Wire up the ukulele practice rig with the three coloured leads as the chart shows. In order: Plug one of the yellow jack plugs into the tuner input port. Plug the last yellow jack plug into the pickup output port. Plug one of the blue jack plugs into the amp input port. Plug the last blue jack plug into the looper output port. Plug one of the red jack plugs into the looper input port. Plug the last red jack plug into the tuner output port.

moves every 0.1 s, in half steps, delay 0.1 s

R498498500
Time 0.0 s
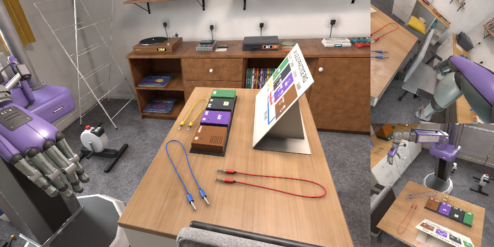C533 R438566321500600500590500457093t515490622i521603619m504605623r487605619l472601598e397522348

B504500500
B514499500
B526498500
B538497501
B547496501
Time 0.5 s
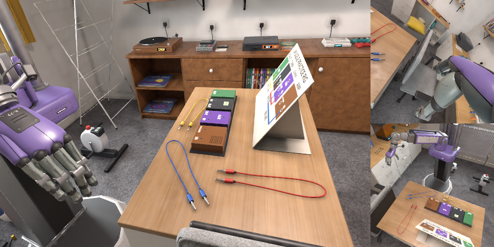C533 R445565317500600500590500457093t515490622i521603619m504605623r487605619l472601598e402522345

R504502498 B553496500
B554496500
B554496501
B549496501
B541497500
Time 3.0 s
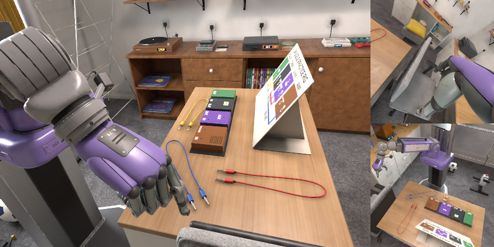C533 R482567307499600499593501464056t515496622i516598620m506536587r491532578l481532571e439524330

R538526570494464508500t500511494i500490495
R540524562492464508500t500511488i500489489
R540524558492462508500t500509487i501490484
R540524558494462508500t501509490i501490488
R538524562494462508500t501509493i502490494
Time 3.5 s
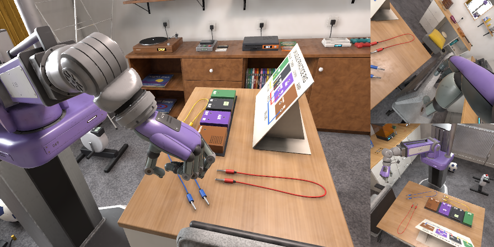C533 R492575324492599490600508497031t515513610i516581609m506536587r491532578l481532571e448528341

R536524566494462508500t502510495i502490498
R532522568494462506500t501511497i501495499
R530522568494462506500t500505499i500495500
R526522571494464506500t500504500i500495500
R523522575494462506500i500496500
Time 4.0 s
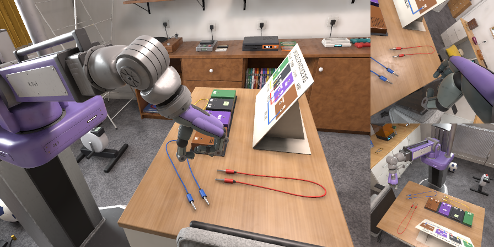C533 R501581342490597480594516531012t517526604i517570605m506536587r491532578l481532571e459532351

R519522577496462506500
R517522577496462506500t500499499i500499499
R515522579496462504500t500504498i501493497m500499498r500499497l501500498
R511520579496462504500t500501500i500499500m500501500r500500499l501500500
R505522580496462506500t500502500i500498500m500500499l501500500
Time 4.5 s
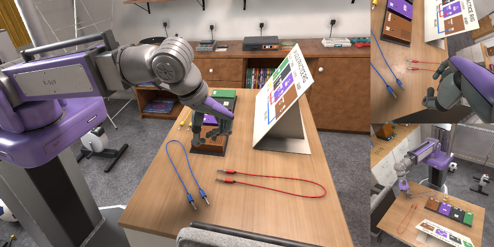C533 R507587362493596472577524560006t517529603i518564604m506535586r491531577l481532570e468536365

R501522580496462506500t500499501i499503501m500501501r500500501
R497520580498462506500
R493520579498462504500
R489522579498462504500
R487520577498462506500
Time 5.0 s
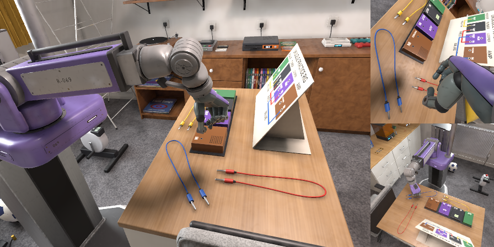C533 R507594384499594466549530582007t517529604i518566605m506537587r491531578l482532570e472540380

R482520575498462506500
R478520575498462506500
R476522574500462506500
R474522572500462508500
R472520570500462508500
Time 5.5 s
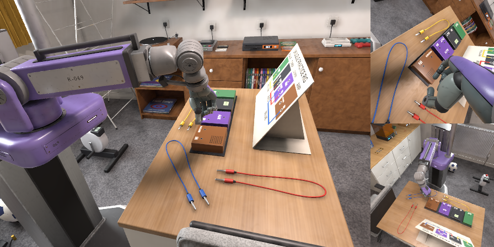C533 R502600405506593464516534593008t517529604i518566605m506537587r491531578l482532570e473544396

R472520566500462508500
R474520564500462508500
R478520561501464510500
R484520561501464512500
R487522559501464512500
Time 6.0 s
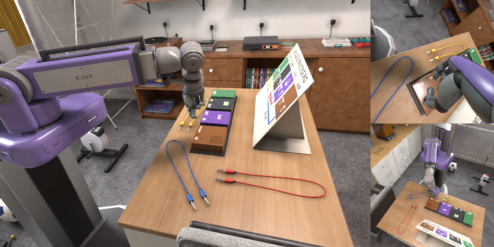C533 R496606423511594466480535592008t517529604i518566605m506537587r491531578l482532570e474549411

R493520556501464512500
R497520556501464514500
R501522556503464516500
R503522556503464518500
R505520556501466518500
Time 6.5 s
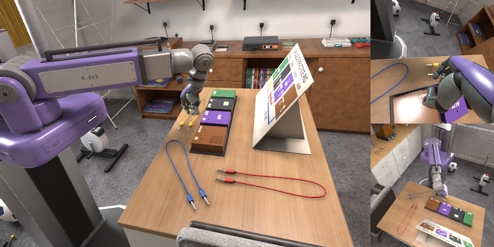C533 R495612438509595470447530579008t517529604i518566605m506537587r491531578l482532570e483554426

R505522558501466518500
R508528566501466518500
R508534572501468520500
R508540570499474518500
R506544560499482512500
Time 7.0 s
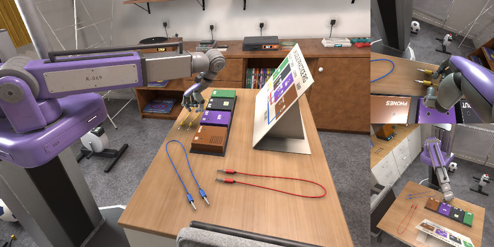C533 R497620456502596472421518558008t517529604i518566605m506537587r491531578l482532570e496563446

R502530538500490506500
hold
hold
hold
hold
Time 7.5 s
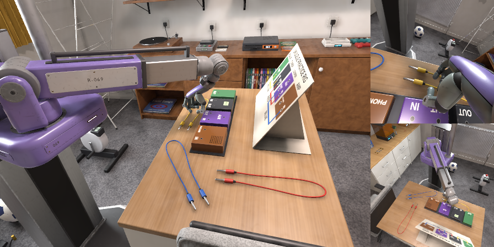C533 R498625463499596472417515553008t517529604i518566605m506537587r491531578l482532570e500570456

R500500498500500500500
hold
R500498496
hold
hold
hold
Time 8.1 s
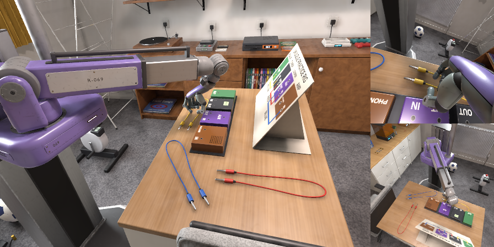C533 R498625462499596472417515553008t517529604i518566605m506537587r491531578l482532570e501570455

R487512487
R478526475
R478534475502502500500
R483538481
R487536489
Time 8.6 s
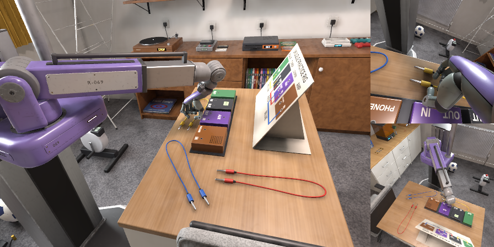C533 R494630459499596472417515554007t518529604i518566605m506537587r491531578l482532570e497574452

R495540490
R502528496
R502520498t499497501
R504512498t499498501i500499500
Rt499502501i500497501
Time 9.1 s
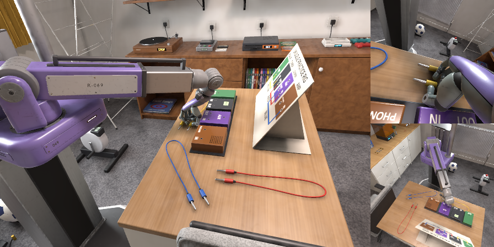C533 R493637458500596472417515554004t518531603i518564603m506537587r491531578l482532570e495580451

Ri500497501
Rt499502500i501497501
R502506496t499498500i500500501
Rt500506496i501493496m500499498r500499497l501500499
Rt501514491i503486491m500498496r500499496l501499497
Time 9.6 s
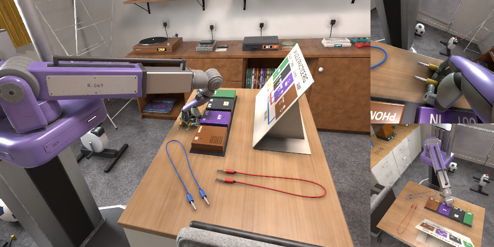C533 R493638458500596472417516554000t518534604i519560604m506537587r491531578l482532570e495580451

Rt502519488i504482487m500498496r500499496l502499496
Rm500498496r500499496l502500496
Rt502521486i504482489m500498496r500499496l502500496
Ri504483490m500499496r500499496l501500496
Rm500499496r500499496l501499496
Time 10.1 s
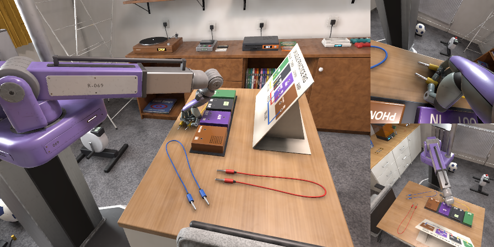C533 R493638458500596472417516554000t519537604i519558602m506533580r491530573l483531564e495581451

Rt502520485i504483489m500499496r500499496l501500496
R504500496502500500500t501520484m500499496r500499496
R504480498504502496500m500499496r500499496l500500498
R504458500507502490500m500499496r500500496l500500498
R504448502515504481500
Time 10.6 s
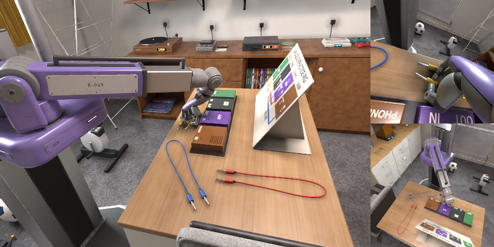C533 R494635458502596473418517554000t519537605i519558603m507532574r492528568l483530559e495579450

R502450504523506475500m500500497r500500497
R502458504524510472500t502519486i504484490m500500497r500500497
R502466504524510472500t502520483i504483488m500501498
R504470504524510472500
R506470506524510472500r500501497
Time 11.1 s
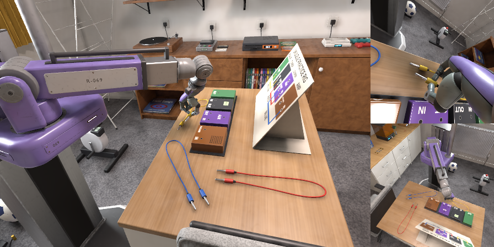C533 R496624460524597492427524564000t519537604i519558603m507532570r492528565l483531557e484566442

R508470508524512472500
R513470509524512470500
R519470511522512471500
R527470514522512471500
R535470518522514471500
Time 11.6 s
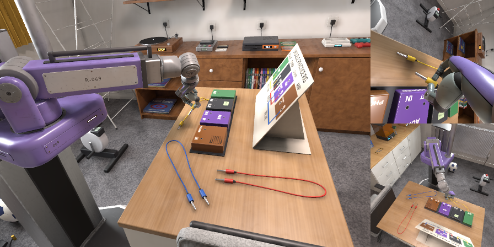C533 R501616463548588507441526577000t520537604i519558603m507533570r492529564l483531557e472561434

R543470521522514471500
R550470527522514471500
R554470531522516471500
R556470533522516471500
R554472535522516471500
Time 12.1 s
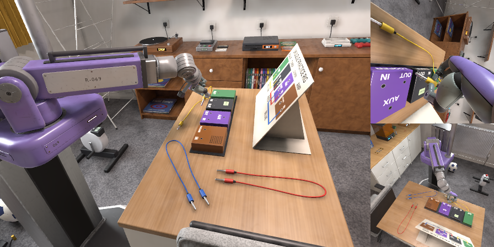C533 R514607471570570515459522589000t520537604i519558603m507533570r492529564l483531557e469561432

R548472537520518471500
R542472540520520471500
R534472540520520473500
R529474542520522473500
R519478543519524475500
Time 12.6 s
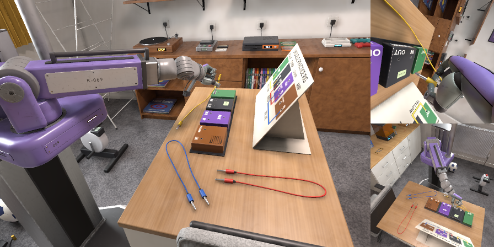C533 R527599481587548511480513597000t520537604i519558603m507533570r492529564l483531557e468564439

R508482542519526477500
R494488536517528479500
R484498531513530481500
R477510521511534483500
R475526514507536490500
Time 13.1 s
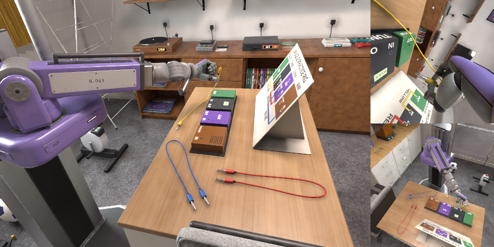C533 R528596489595530493508500600000t520537604i519558603m507533570r492529564l483531557e459571451

R485544513502532496500
R499556514498526500500
R505554512496516502500
R502544508496506504500
R500524502
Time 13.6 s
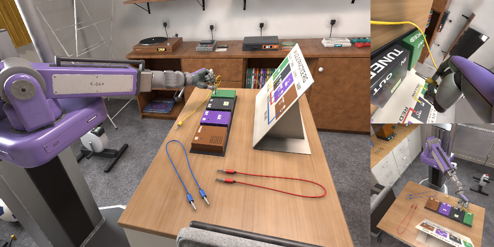C533 R526608492592528471530499595000t520537604i519558603m507533570r492529564l483531557e454582464

R500508500500500502500t500519484i503484490m500500499l501500500
R500500498t499515488i502488494r500500498l500500499
Rt499510492i501492497m500499499
Ri500492497
Ri500492496l501500501
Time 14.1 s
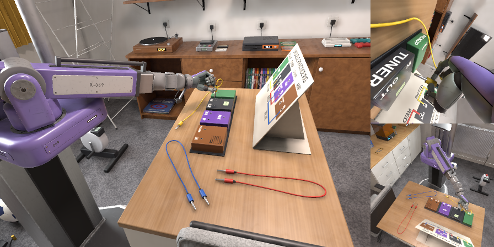C533 R526611492591529471530500595000t519537604i520559605m507532569r492529563l483531555e454585465

Rt500509492i502491494
R498496500
hold
hold
hold
R500506496
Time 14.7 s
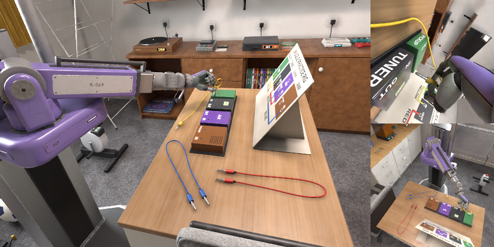C533 R526610492591529471530500595000t519537603i519560604m507532569r492529563l483531556e454584465

R502512496500500498500
R504514496t499509494m500501501r499500500
R504514496
R502512498
R500510498
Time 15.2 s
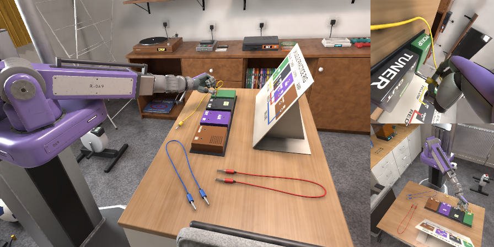C533 R527613492591528471530500595000t519537603i519560604m507532570r492529563l483531556e455587465

R498508498
R498506498
R496506498
R494506500
hold
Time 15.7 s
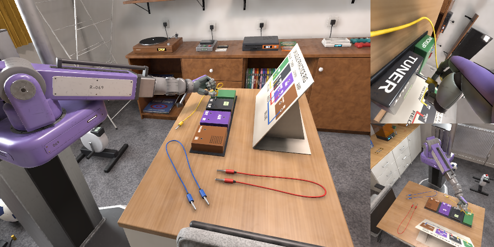C533 R527616492591528471530500595000t519537603i519560604m507533570r492529564l483531556e455589465

R498500498
hold
hold
R496506498t500509495
R494512500
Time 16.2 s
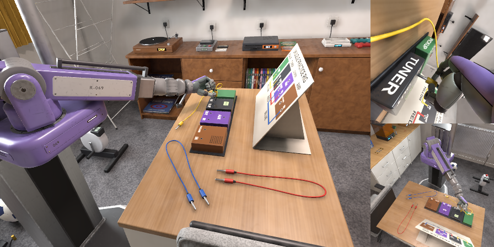C533 R526617492591528471530500595000t519537603i519560604m507533570r492529564l483531556e454590465

R494518500500500502500t501510494i502489494
R498522498t501512492i502487492l501500501
R500524498t502514490i502486491
R500524498t503517488i502485490
R500524498t504519487i501484489
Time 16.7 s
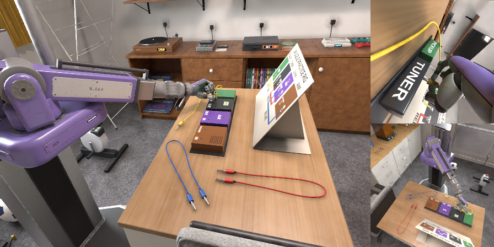C533 R525621492591529471530500595000t517537604i521558603m507533570r492529564l483531556e454593466

R502524498t505520484i503482487
hold
Rt505520484
hold
hold
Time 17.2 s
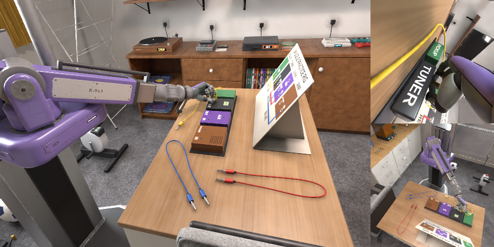C533 R525624492591529471530500595000t516537604i519558603m507533570r492529564l483531556e454596466

R502508498
R500510498
hold
hold
R500502498t503511493i502490495
R500500498t501500500i501500500r500500499l500500499
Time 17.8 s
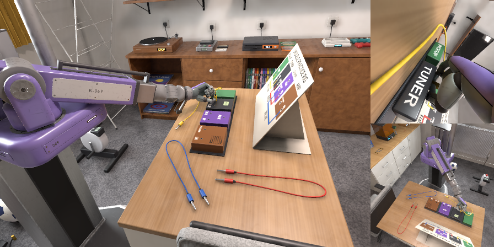C533 R525625492591529471530500595000t516537604i519558603m507533570r492529564l483531556e454597466

Rt500499500i500501500r500501500l499500500
Rr500500501l500500501
Rt499499500i499501501r500500501l501500501
Rt500498500i499502501r500499500l501500500
Rt500494501i499506501m500500501l501500501
R502498498t500491501i498509502m500501508r500501505l500500503
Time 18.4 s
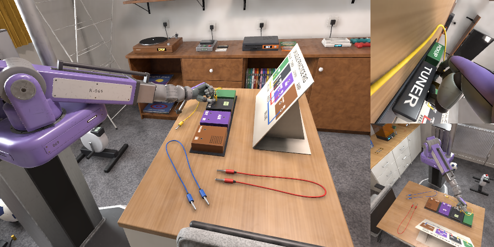C533 R525625492591529471530500595000t516535604i519560604m507533570r492529565l483530556e454596466

Rt501494501i498508502m500501506r500501506l500501509
R500498498t501498499i498506501m500502509l500500506
R484482495500498500500i500500499m500503506r499502506l500501509
R459458492502494500500i501498500r499502505l500501505
R455450491502484504500m500501503r499502504l500501505
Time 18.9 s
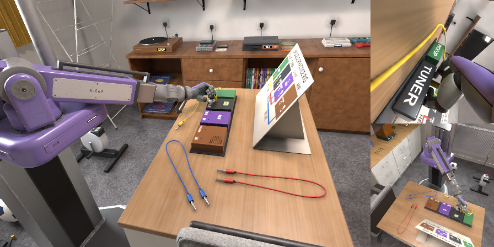C533 R524624492591529471530500595009t517528605i517570605m507535580r492530572l482531564e453595465

R474458494499472510500i500498500m499501503r500501503
R496468496495466516500m499500505r500500502l500501502
R510472497493466518500l500501502
R514474495491468521500m500500502l500501502
R509476489489468521500m500500501
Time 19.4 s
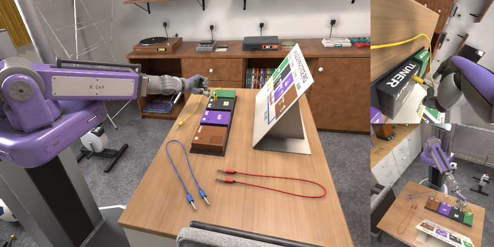C533 R519614492592538492507504600008t517529604i518567605m506536586r491532578l482532569e452582455

R501478482487468523500
R493480476487470523500
R484484471485472525500
R476486465483474525500
R468488464483476525500
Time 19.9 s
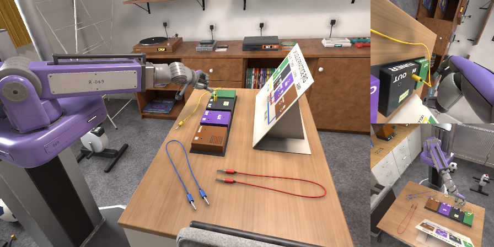C533 R518610488582556511477514596008t517529604i518567605m506536587r491531578l482532570e463570446

R460490462481476525500
R454494463482476527500
R448498461480478527500
R442502461480478527500
R438508464480478529500
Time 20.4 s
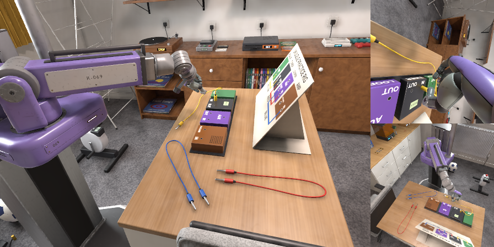C533 R506608479564575516453522585008t517529604i518567605m506536587r491531578l482532570e466560439

R442512469480480529500
R452514473478482529500
R463516478478482529500
R475518485480482531500
R485520491480482531500
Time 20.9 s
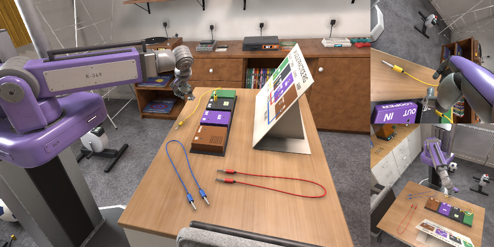C533 R491612471540591510433522571008t517529604i518567605m506536587r491531578l482532570e468558439

R492522494478482531500
R496522496478484531500
R498522498478484529500
R500522500478484529500
R500526500478484529500
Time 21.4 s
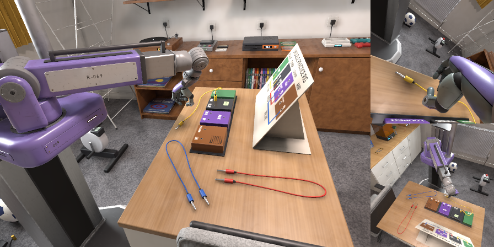C533 R488618469513599496418513555008t517529604i518567605m506536587r491531578l482532570e483562449

R500534500480486529500
R500544500482490527500
R500538500487494519500
hold
R500502498500498502500
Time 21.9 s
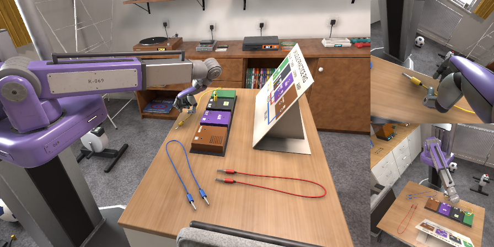C533 R487628468491597479410501544008t517529604i518567605m506536587r491531578l482532570e496575459

hold
hold
R491502490498506502500
R482508475494514504500
R480518467490518505500
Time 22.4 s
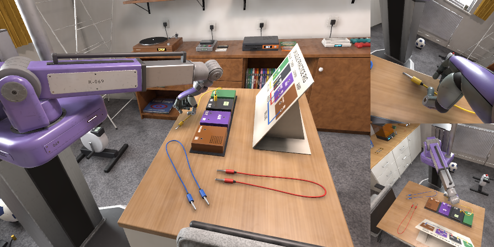C533 R487629467489597479411500545008t517529604i518567605m506536587r491531578l482532570e496576458

R482526469488520507500
R487530479490516505500
R491530487
R494526492
R498518496
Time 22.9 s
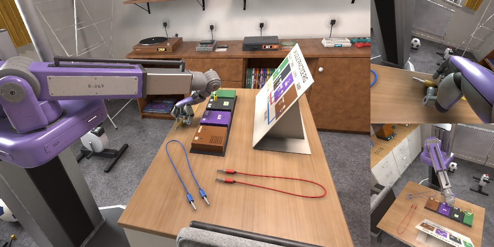C533 R482636461482595473418500557008t517529604i518567605m506536587r491531578l482532570e494583452

R500510498
R500506500
Rt500502500i500499500
Rt500505500i500496500
hold
Ri500496500
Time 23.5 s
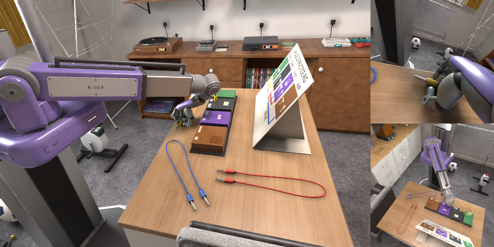C533 R482638461482595473418500557006t518530604i518565604m506536587r491531578l482532570e494585452

Ri500496500
Rt499502501
Rt499502501i500496500
Rt499499501i500500501
Rt500507497i501492496m500500498r500499497l501500499
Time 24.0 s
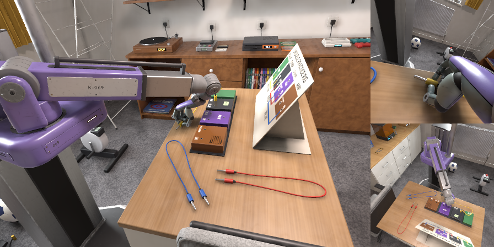C533 R482638461482595473418500557000t518534603i519560604m506536587r491531578l482532570e494585452

Rt501515492i503486490m500498496r500499496l501499496
Rt502520488i504482486m500498496r500499496l502499496
R498502498i504483488m500498496r500499496l502499496
Rt502521487i504482488m501498496r500499496l502500496
Rm501499496r500499496l501499496
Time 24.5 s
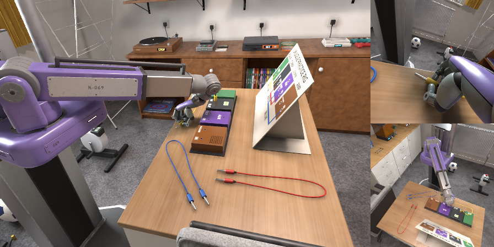C533 R482638461482595473418500557000t519535603i520557602m506534582r492530574l483531565e494585452

Rm500499496r500499496l501499496
R498498498m500499496r500499496l500499496
R500478500m500499496r500499496
R502452504500504496500t501520485m500499496r500499496
R509436512501512486500t501516488i503485490m500499496r500500496l500501498
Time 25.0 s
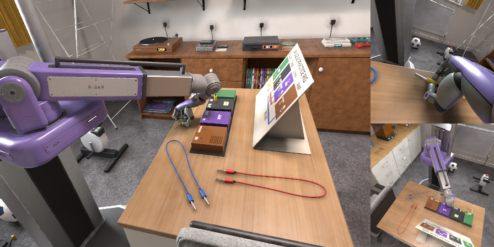C533 R483636461482595473418500557000t519536604i519558603m507532576r492529569l483530559e494584452

R515434517503518478500t500512492i502489494m500499496r500500496
R515442519502522472500m500500497r500500496l500501498
R515452519502524470500t501514490i501487492
R515460519502522470500t502516488i499485490m500501498l501500500
R517462519502522470500t503518486i500484488
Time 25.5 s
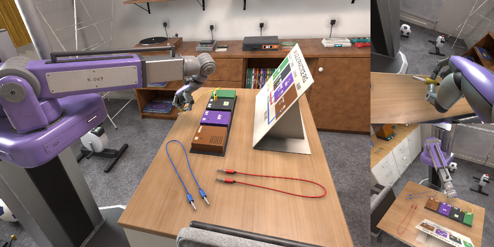C533 R487621465497597476430515570000t517536605i523558604m507531571r492528564l483531556e487566451

R517464521504524470500t504520485i502482487
R517464523504524470500t504520484i503481486
R520466525502524470500l500500501
R522468525502522468500
R522470525502522468500
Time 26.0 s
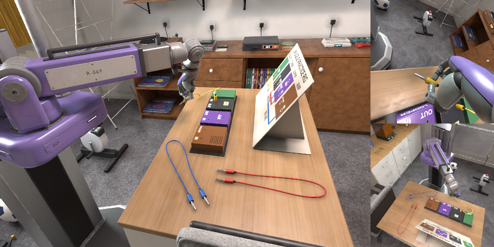C533 R493612472518595476453530583000t518537604i519558604m507532570r492528564l483531556e477555452

R522470527502524470500
R522472529504524470500
R524474529504522468500
R526476529502522468500
R526480531502524468500
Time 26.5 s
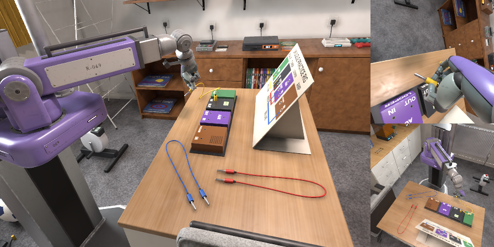C533 R500604479538588472481537591000t519537604i519558604m507532570r492528564l483531556e468549456

R526482533502524468500
R528482532502522468500
R528484532502522468500
R528488534502524468500
R528490534502522470500
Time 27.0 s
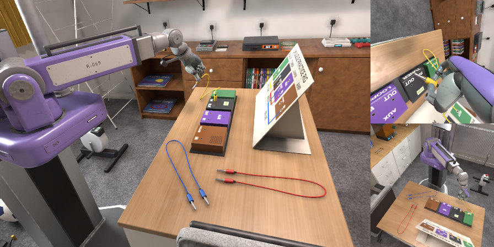C533 R508599487554575463512537592000t519537604i519558604m507532570r492528564l483531556e460549466

R530492534502522470500
R532496534502524468500
R532500536500524468500
R532502536500524468500
R530506536502522468500
